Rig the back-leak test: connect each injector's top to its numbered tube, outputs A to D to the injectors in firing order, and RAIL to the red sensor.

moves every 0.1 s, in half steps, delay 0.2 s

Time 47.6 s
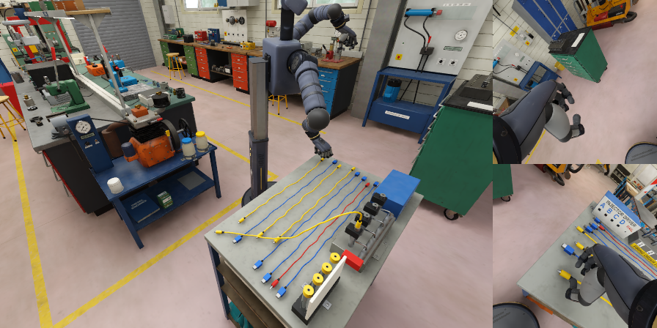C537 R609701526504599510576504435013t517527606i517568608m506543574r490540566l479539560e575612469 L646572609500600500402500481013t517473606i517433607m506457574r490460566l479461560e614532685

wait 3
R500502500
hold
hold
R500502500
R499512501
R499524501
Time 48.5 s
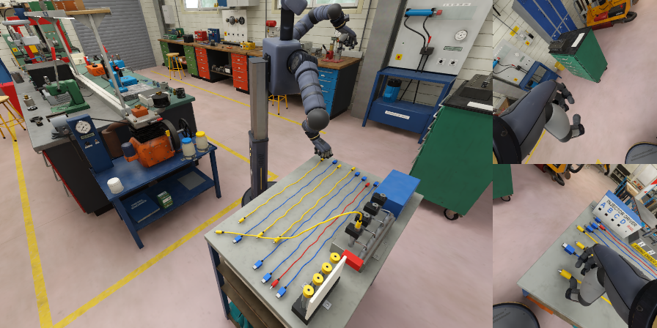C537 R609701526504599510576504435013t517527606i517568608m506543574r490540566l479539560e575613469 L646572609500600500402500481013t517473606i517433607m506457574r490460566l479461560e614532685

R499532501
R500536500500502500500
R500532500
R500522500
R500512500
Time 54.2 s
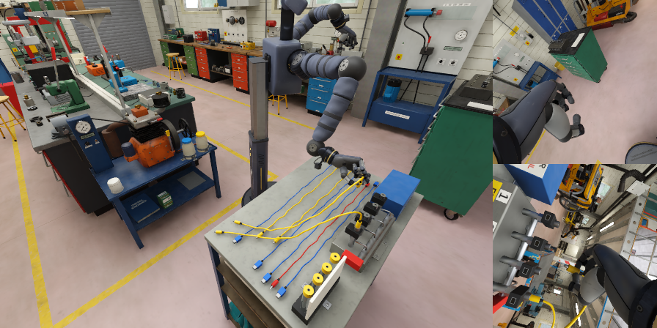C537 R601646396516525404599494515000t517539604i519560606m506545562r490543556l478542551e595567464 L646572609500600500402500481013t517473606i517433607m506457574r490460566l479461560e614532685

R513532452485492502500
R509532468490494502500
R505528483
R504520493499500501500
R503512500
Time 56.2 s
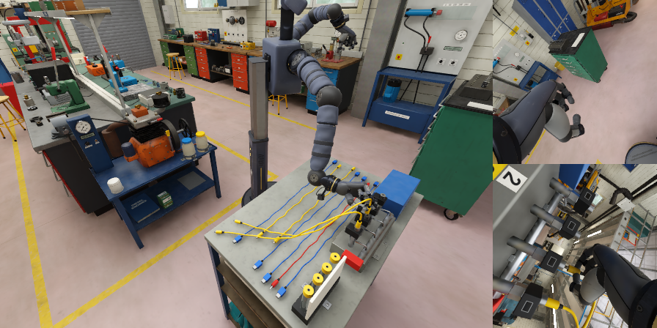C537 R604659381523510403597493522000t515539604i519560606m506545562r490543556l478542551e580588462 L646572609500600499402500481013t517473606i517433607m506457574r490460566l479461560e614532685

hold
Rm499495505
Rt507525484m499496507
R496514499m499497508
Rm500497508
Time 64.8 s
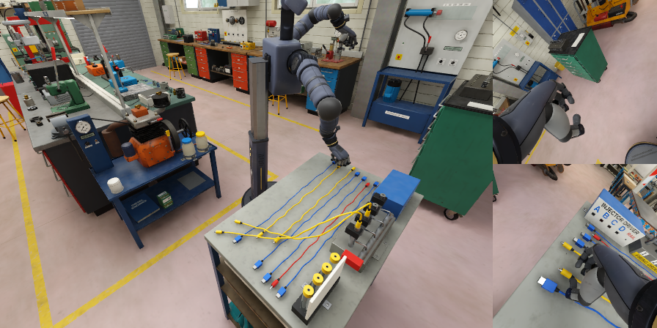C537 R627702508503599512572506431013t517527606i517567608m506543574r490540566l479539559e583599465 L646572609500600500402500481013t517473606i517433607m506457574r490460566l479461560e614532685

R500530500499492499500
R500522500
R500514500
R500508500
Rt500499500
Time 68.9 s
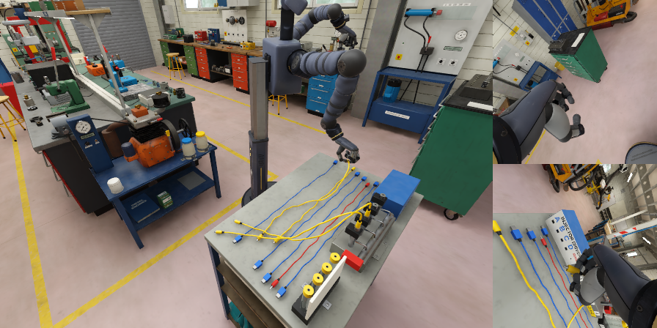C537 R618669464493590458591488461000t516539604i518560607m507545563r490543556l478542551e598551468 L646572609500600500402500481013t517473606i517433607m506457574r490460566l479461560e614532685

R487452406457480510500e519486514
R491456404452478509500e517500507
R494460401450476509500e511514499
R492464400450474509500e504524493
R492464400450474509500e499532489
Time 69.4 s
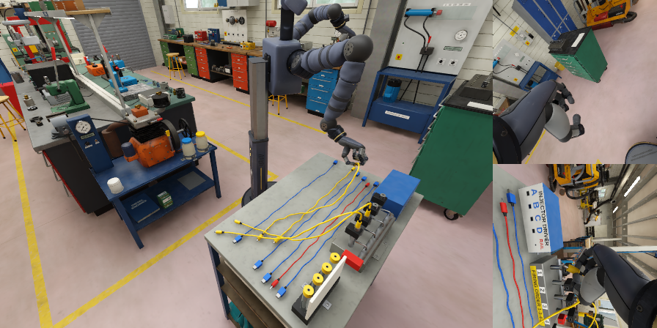C537 R615656440497570429597485481000t516539604i518560607m507545563r490543556l478542551e602547471 L646572609500600500402500481013t517473606i517433607m506457574r490460566l479461560e614532685

R494472404452476509500
R499484408455480508500
R505498416462482507500
R511512424466484505500
R513524437472488505500
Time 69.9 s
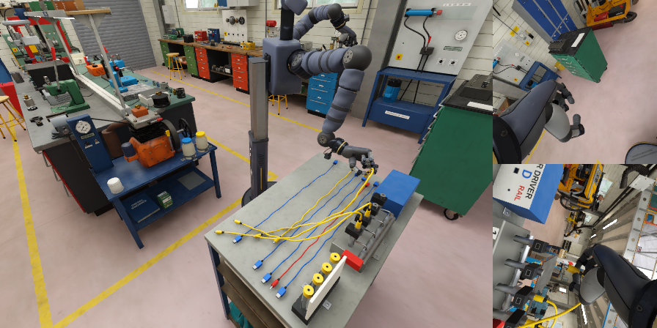C537 R614647412512533406599492509000t516539604i518560607m507545563r490543556l478542551e601556468 L646572609500600500402500481013t517473606i517433607m506457574r490460566l479461560e614532685

R512530447480492504500
R509530463486494504500
R506528478490496502500
R504520490
R501514499
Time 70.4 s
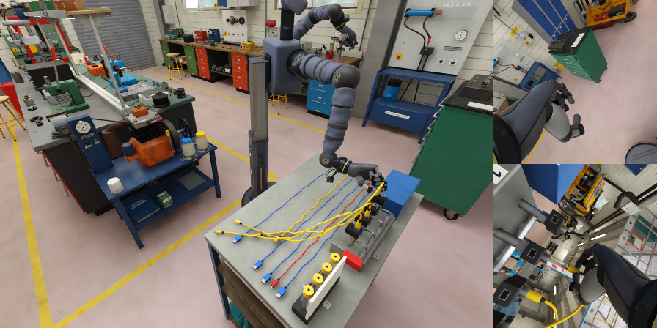C537 R617653395521510403598500521000t516539603i518560607m507545563r490543556l478542551e591573463 L646572608500600500402500481013t517473606i517433607m506457574r490460566l479461560e614532685

hold
R501502501
Rt506526480i508469474
R500500500
hold
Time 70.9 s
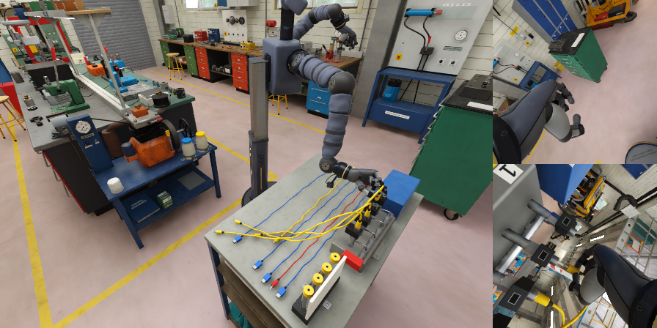C537 R618655394522509403598500522000t516539603i518560607m507545563r490543556l478542551e590575462 L646572609500600500402500481013t517473606i517433607m506457574r490460566l479461560e614532685

hold
R496504499501498496500
R494508498499498492500
R494514498499500492500
R497514497501500493500
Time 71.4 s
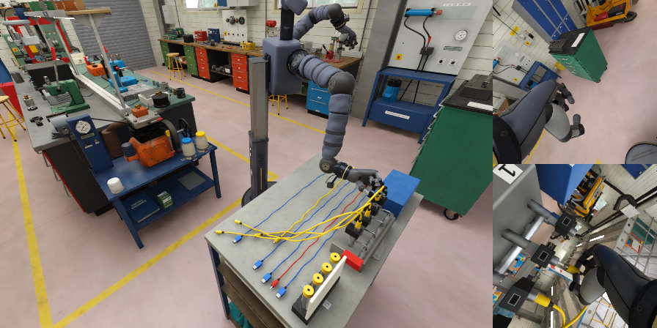C537 R617656394522509403597498522000t516539603i518560607m507545563r490543556l478542551e588577462 L646572609500600500402500481013t517473606i517433607m506457574r490460566l479461560e614532685

R497514500
R499512501
R499512501
R497514500
hold
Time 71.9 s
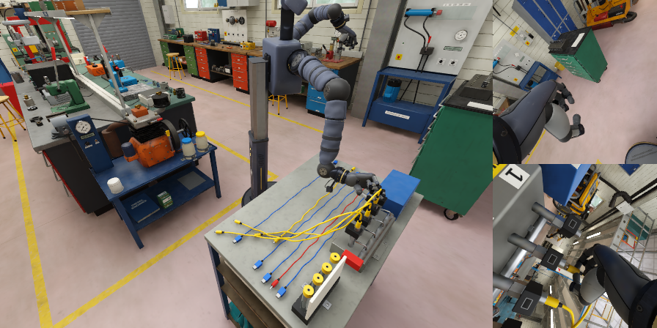C537 R617659393523508403597494523000t515539603i518560607m507545563r490543556l478542551e586581462 L646572609500600500402500481013t517473606i517433607m506457574r490460566l479461560e614531685

hold
hold
Rt508526481m499496507
hold
Rm499496507
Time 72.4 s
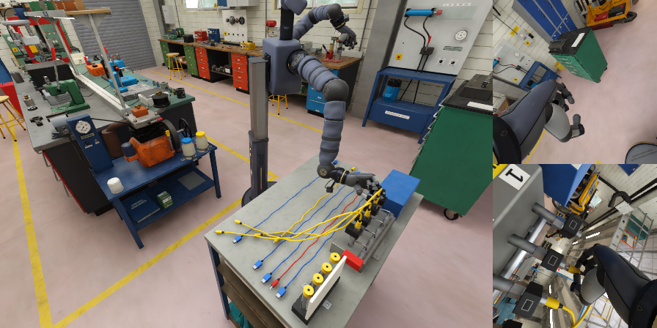C537 R617659393523508403597493523000t514540603i518560607m507545563r490543556l478542551e585581462 L646572609500600500402500481013t517473606i517433607m506457574r490460566l479461560e614532685

Rm500496507
Rm500496507
Rm500496507
hold
hold
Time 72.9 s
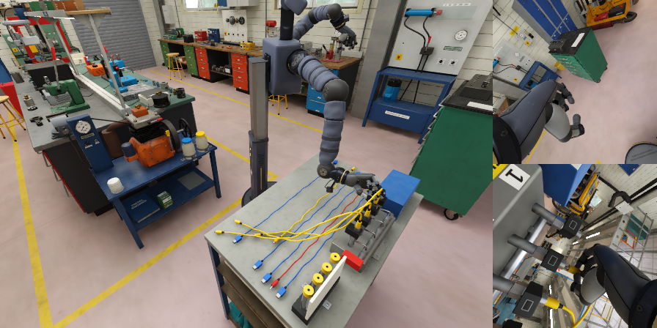C537 R617659393523508403597493523000t514540603i518560607m506537576r490543556l478542551e585581462 L646572609500600500402500481013t517473606i517433607m506457574r490460566l479461560e614532685

hold
R494516500
R493522499
R490530499
R489538498
R487540497
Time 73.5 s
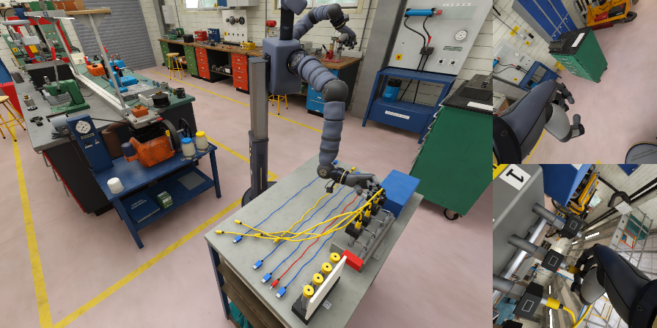C537 R617660393523507403597493523000t513540603i518561607m506535578r490543556l478542551e585582462 L646572609500600499402500481013t517473606i517433607m506457574r490460566l479461560e614532685

R486544495
Rm500498508
Rm500499509
Rm500500510
Rm500502511
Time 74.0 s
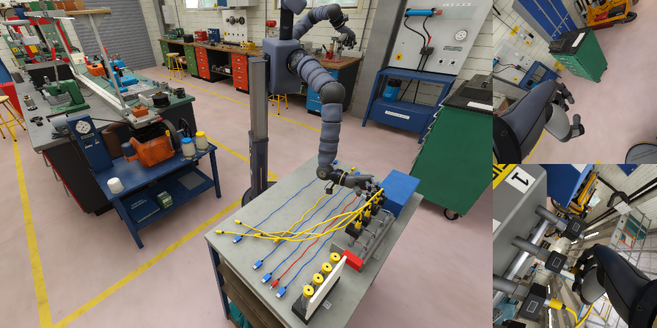C537 R617662393523507403597493523000t512541604i518561608m506533580r490543556l478542551e583585462 L646572610500600499402500481013t517473606i517433607m506457574r490460566l479461560e614532685

Rm500501506
R486530504m500501503
R486532504
R486534504
hold
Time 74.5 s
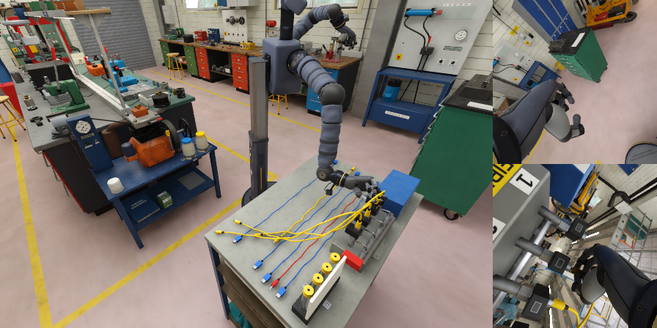C537 R617662393523507403597492523000t512541605i518561608m506532582r490543556l478542551e583586462 L646572610500600499402500481013t517473606i517433607m506457574r490460566l479461560e614532685

hold
hold
R492514501500500503500
R497498500500500500500
R500496500
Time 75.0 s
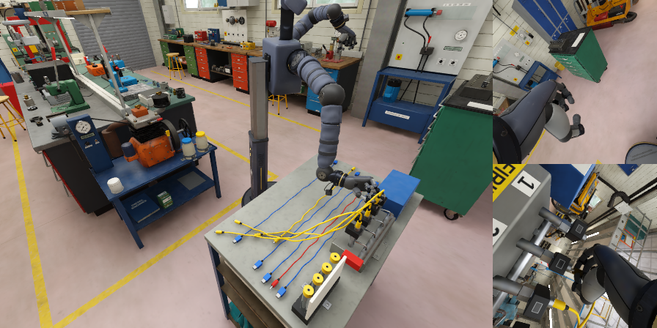C537 R616663394523507403597493523000t513541605i518561608m506532582r490543556l478542551e583586462 L646572610500600499402500481013t517473606i517433607m506457574r490460566l479461560e614532685

R500498500
hold
hold
R501500501
Rm500502504
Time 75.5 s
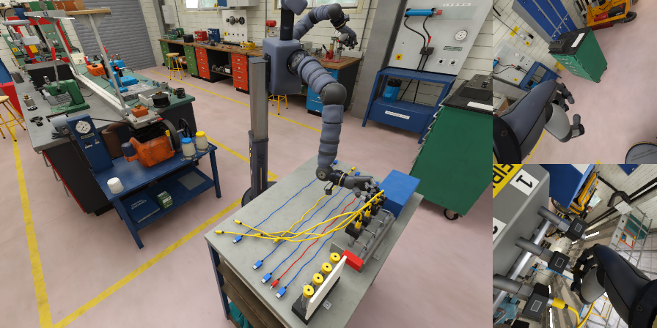C537 R616662394523507403597492523000t514540605i518561608m506532582r490543556l478542551e584584462 L646572608500600500402500482013t517473606i517433607m506457574r490460566l479461560e615532685

R500502497m500504506
Rm500505508
R500500500m500506509
Rm500507511
hold
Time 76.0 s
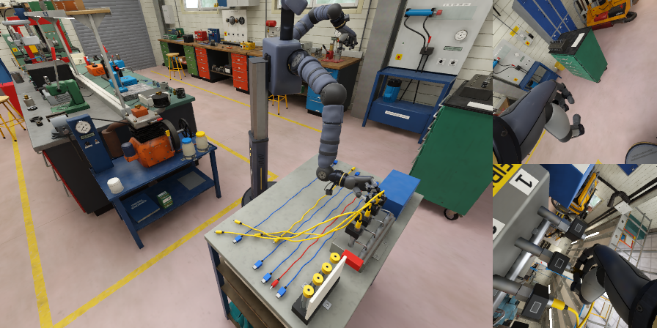C537 R617662393523507403597492523000t514540605i518561608m506533583r490543556l478542551e584584462 L646572609500600500402500481013t517473606i517433607m506457574r490460566l479461560e614531685

hold
Rt504514491i503480489m499500500
Rt500499500i500499500m499500500
Rt500499500i499502500
Rt500498499i499504499m501500500
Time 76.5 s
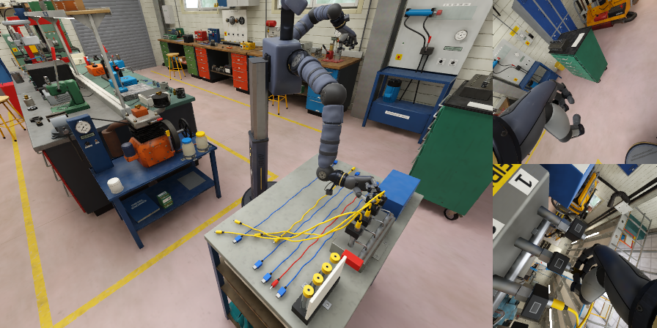C537 R617662393523507403597492523000t514539606i519561609m506533584r490543556l478542551e584584462 L646572609500600500402500481013t517473606i517433607m506457574r490460566l479461560e614532685

Rt500498499i499503499
Rt501492500i500504499m500503498r500499502l500499501
Rt502492501m500505497r500498506l501498505
Rt503494501i500502499m500506495r500499504l500499503
Rt502498501i499500500m500506494r500497504l501499505
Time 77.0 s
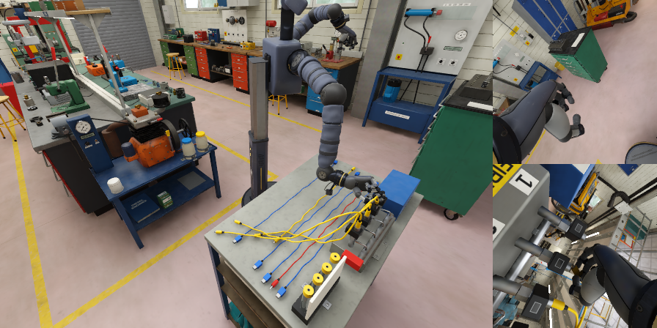C537 R617662393523507403597492523006t515531605i518567608m506536582r490542558l478541553e584584462 L646572609500600500402500481013t517473606i517433607m506457574r490460566l479461560e614532685

Rt502503500i500496499m500505494r500499506l501499505
R501492501500500506500t502512496i502489496m500502495r500500503l501499502
R506478502501500514500t501500500i500498500m500502499r500501503l500499502
R507476504501500514500t501504498i501495498m500501499r500501500l500499500
R506486502t500506497i501493497m500500497r500500498l500501498
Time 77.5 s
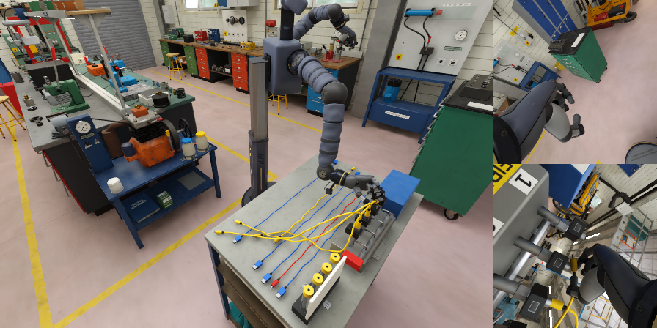C537 R617660394523508403597497523002t518535605i518562606m506543573r490540564l479539558e586581462 L646572608500600500402500481013t517473606i517433607m506457574r490460566l479461560e614532685

R500496500t499495501i499502501m500500501r500500501l500500501
Rt499492503i499505503
R499500499t498490503i498508503l500500502
Rt500497501i500502501
hold
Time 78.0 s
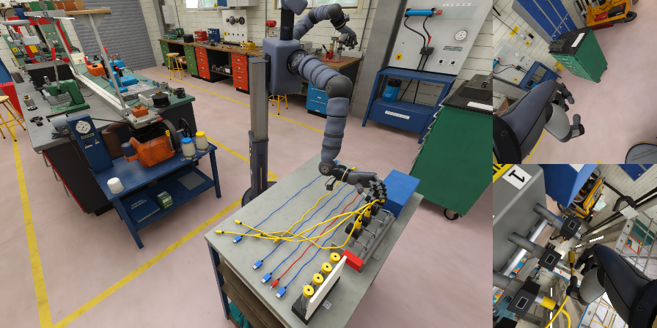C537 R618658394523509403597500523008t518530606i518564608m506543574r490540565l478539559e588578462 L646572609500600500402500481013t517473606i517433607m506457574r490460566l479461560e614532685

Rt500501500
Rt500501500
R499498501
hold
hold
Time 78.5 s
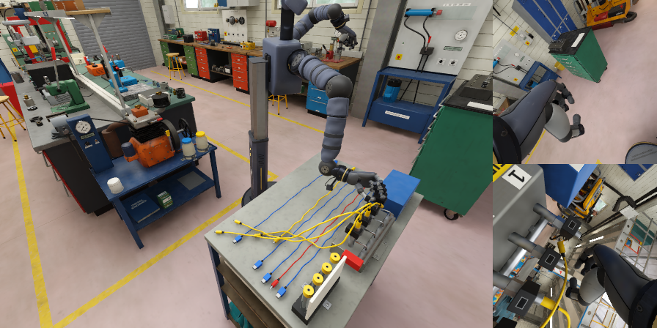C537 R618658394523509403597500523010t517529607i518565608m506543574r490540566l478539560e588578462 L646572609500600500402500481013t517473606i517433607m506457574r490460566l479461560e614532685

hold
Rt500504500i500495500
hold
Rt500504500i501494500
Ri501494500
Rt500502500i501494500
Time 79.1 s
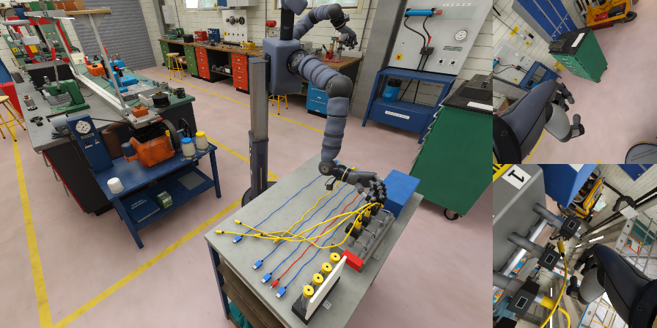C537 R618658394523509403597500523004t518533607i518560608m506543574r490540566l478539560e588578462 L646572609500600500402500481013t517473606i517433607m506457574r490460566l479461560e614532685

Rt500502500i500494500
Rt500503500i500495499
Rt500503500
Rt500503499
Rt500504500
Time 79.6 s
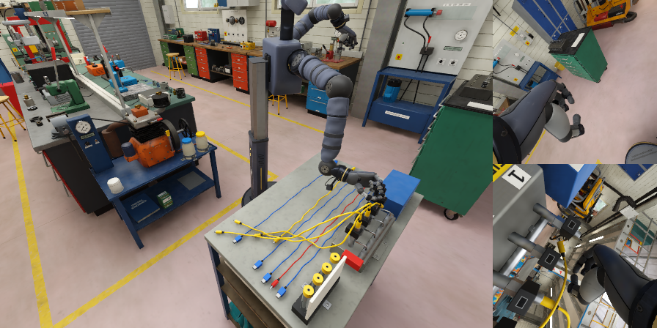C537 R618658394523509403597500523000t518537607i519552608m506543574r490540566l478539560e588578462 L646572609500600500402500481013t517473606i517433607m506457574r490460566l479461560e614532685

Rt500504500i500499500
Rt500504500
Rt501503498i501496498
Ri501496498m500500497r500500497l501500498
Rt500502498
Rm500500497r500500497l501500497
Rm500500497r500501498
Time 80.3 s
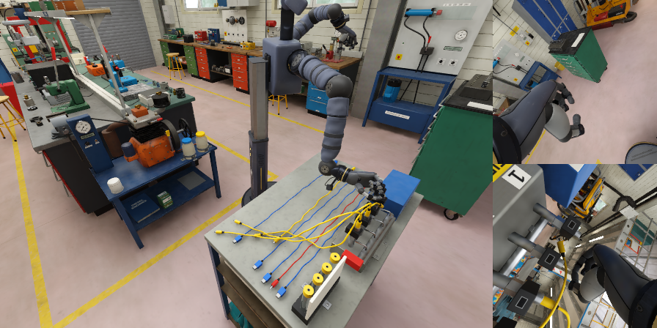C537 R618658394523509403597500523000t518540606i520551608m506543573r490540564l479539558e588578462 L646572609500600500402500481013t517473606i517433607m506457574r490460566l479461560e614532685

Rr500501498l500501498
Rm500501498
Rt500502499i500498499
R500498503501500501500i500499499
R500494503503502500500t500498499i499503499m500500501r500500501l500500501
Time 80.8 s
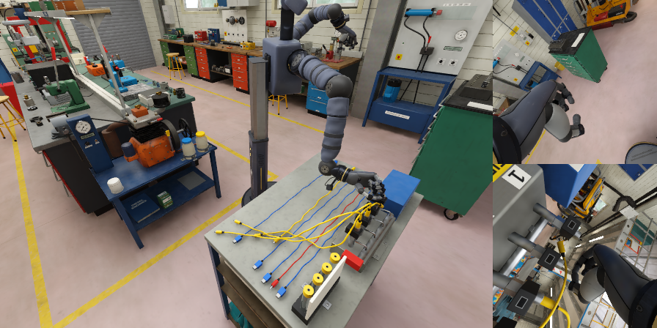C537 R618658394523509403597500523000t517540606i519551608m506544569r490541561l479540555e588578462 L646572609500600500402500481013t517473606i517433607m506457574r490460566l479461560e614532685

R502486504503504500500t500491500i499512500m500500502r500500502l500500502
R505476510504508498500t500486501i498517500m500500502
R507470514508514497500t500487502m500500502r499500502l500500502
R511470515515522495500t500493500m500500504r499500502
R515472516521528492500r500500502
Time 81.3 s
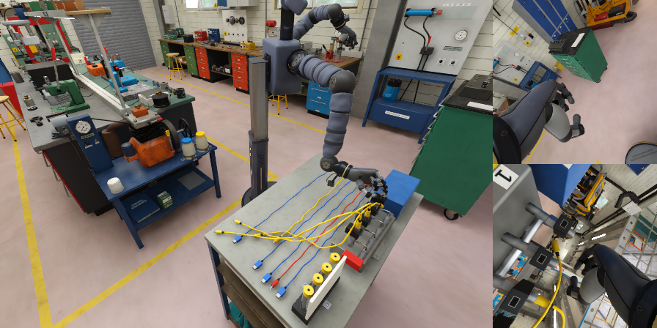C537 R618655395518512402598498518010t517529607i518565608m506544570r490541563l479540557e590573462 L646572608500600500402500481013t517473606i517433607m506457574r490460566l479461560e614532685

R519480514525536490500t500500499l500499501
R520490510531544490500r500499501
R523496507533548489500r500499501e518454516
R523500504533548489500l501500501e516462515
R523502504535548488500e512468513
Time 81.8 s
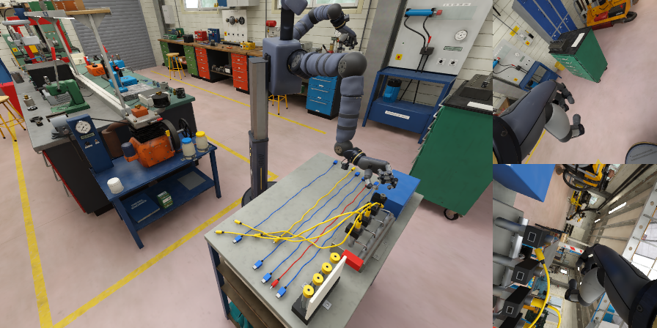C537 R622651399489534407598490484016t517525606i517569608m506544574r490541565l478539559e598559466 L646572609500600500402500481013t517473606i517433607m506457574r490460566l479461560e614532685

R523502504533548487500
R520506504532548488500
R516514503531544490500
R513524501528540490500
R508532499525536490500
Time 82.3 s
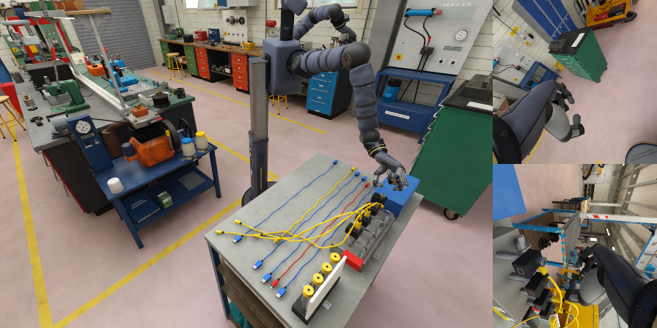C537 R626653401458562434580491441016t517525606i517569608m506544574r490540566l479539560e600552469 L646572609500600500402500481013t517473606i517433607m506457574r490460566l479461560e614532685

R503536497519528493500
R500536497515520495500
R499528499511514496500
R499516499505508497500
R500508500e506508500
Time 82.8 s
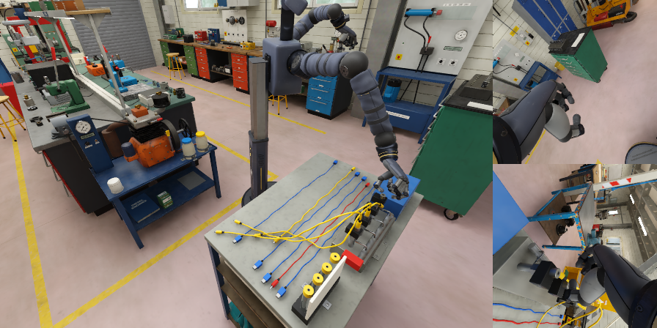C537 R628662401449576460561500421016t517525606i517569608m506544574r490540566l479539560e599559467 L646572608500600500402500481013t517473606i517433607m506457574r490460566l479461560e614532685

Re504502501
hold
hold
hold
hold
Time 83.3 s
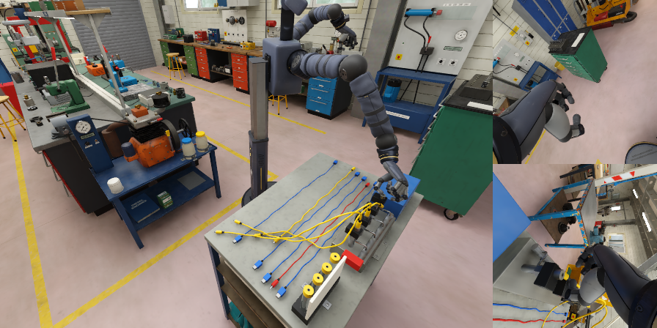C537 R628664402449577462559500419016t517525606i517569608m506544574r490540566l479539560e599561466 L646572609500600500402500481013t517473606i517433607m506457574r490460566l479461560e614532685

hold
hold
R497498500
hold
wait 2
R497506497500506500500
